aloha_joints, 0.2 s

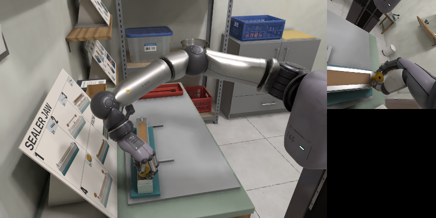R joints 104 22 64 61 147 89 72, 509 -48 88, 0 -1 -100, -74 67 -1, 21, tips 14 23 104, 20 56 104, 5 57 105, -8 36 47. Torso joints 707. Base. Camera 525 413 544, -13 -85 -51, -99 16 -1
[1.817, 0.386, 1.111, 1.073, 2.565, 1.555, 1.265, 0.26, 0.014, 0.023, 0.104, 0.020, 0.056, 0.104, 0.005, 0.057, 0.105, -0.008, 0.036, 0.047, 0.707, 0.000, 0.000, 0.000]

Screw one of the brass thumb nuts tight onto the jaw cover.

[1.916, 0.641, 1.075, 1.462, 2.504, 1.041, 1.894, 0.08, 0.016, 0.041, 0.098, 0.019, 0.050, 0.103, 0.005, 0.046, 0.101, -0.008, 0.036, 0.047, 0.705, 0.000, 0.000, 0.000]
